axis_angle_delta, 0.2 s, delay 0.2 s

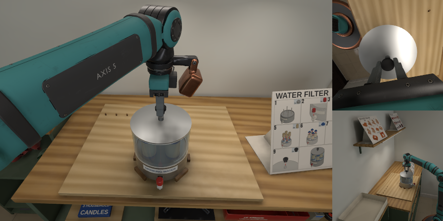R 477 -408 261, 0 0 -100, 97 -26 0, 32. Camera 65 -326 573, 77 -19 -61, -23 -97 1

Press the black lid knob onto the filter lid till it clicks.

position: 0.0 0.0 -1.0; gripper: 2.1
